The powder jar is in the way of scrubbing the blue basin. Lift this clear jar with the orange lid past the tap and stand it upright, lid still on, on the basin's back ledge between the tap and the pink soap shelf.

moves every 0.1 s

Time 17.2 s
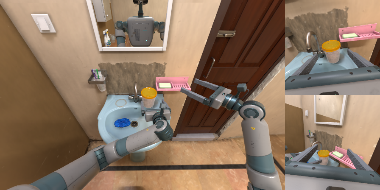C541 R562586370435507575576504565128e617642261 L515625377490529595599500510128e447641296

hold
hold
hold
hold
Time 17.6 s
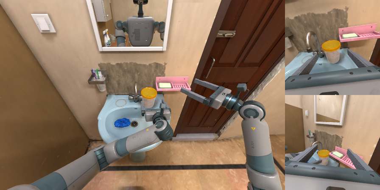C541 R562586370435507575576504565128e617642261 L515625377490529595599500510128e447641296

hold
hold
hold
hold
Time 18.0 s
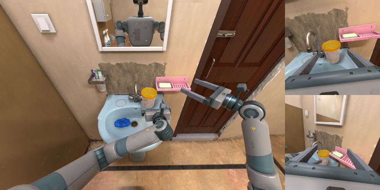C541 R562586370435507575576504565128e617642261 L515625377490529595599500510128e447641296

done
